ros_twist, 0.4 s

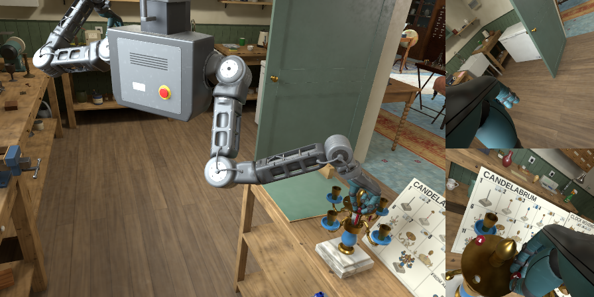R -21 -728 257, 1 -2 -100, 29 -96 2, 7, tips 15 36 124, 24 58 126, 6 57 125, -11 43 55. L 325 501 572, 0 0 -100, -100 0 0, 96, tips 15 12 123, 21 -106 124, 4 -106 125, -13 -107 122. Base. Camera -964 -666 861, 81 36 -46, 43 -90 6

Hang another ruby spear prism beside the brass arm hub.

right_twist: {linear: {x: 0.000, y: 0.000, z: 0.000}, angular: {x: 0.00, y: 0.00, z: 0.00}}
right_gripper: {position: 0.007}
right_thumb: {thumb_x: -0.005, thumb_y: -0.023, thumb_z: 0.005}
right_index: {index_x: 0.003, index_y: 0.020, index_z: 0.006}
right_middle: {middle_x: -0.002, middle_y: 0.010, middle_z: 0.004}
right_ring: {ring_x: 0.000, ring_y: 0.000, ring_z: 0.000}
left_twist: {linear: {x: 0.000, y: 0.000, z: 0.000}, angular: {x: 0.00, y: 0.00, z: 0.00}}
left_gripper: {position: 0.096}
left_thumb: {thumb_x: 0.000, thumb_y: 0.000, thumb_z: 0.000}
left_index: {index_x: 0.000, index_y: 0.000, index_z: 0.000}
left_middle: {middle_x: 0.000, middle_y: 0.000, middle_z: 0.000}
left_ring: {ring_x: 0.000, ring_y: 0.000, ring_z: 0.000}
cmd_vel: {linear: {x: 0.000, y: 0.000}, angular: {z: 0.000}}
